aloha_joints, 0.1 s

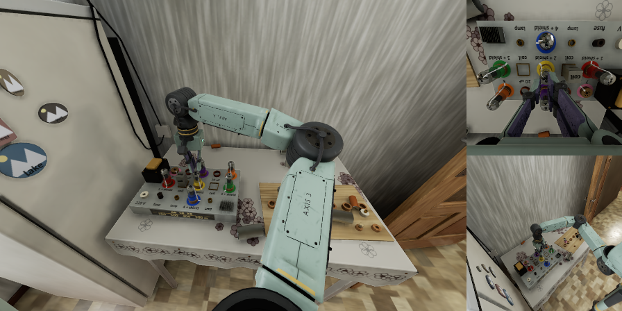R joints 12 108 -80 99 -70 97 -105, 604 317 167, 0 -1 -100, -25 97 -1, 12. Torso joints 572. Base. Head 20 38. Camera 237 30 565, 74 27 -62, 34 -94 0
[0.213, 1.891, -1.399, 1.720, -1.226, 1.690, -1.841, 0.10, 0.572, 0.000, 0.000, 0.000, 0.350, 0.663]

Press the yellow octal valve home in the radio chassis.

[0.206, 1.881, -1.410, 1.727, -1.238, 1.675, -1.833, 0.10, 0.572, 0.000, 0.000, 0.000, 0.351, 0.663]
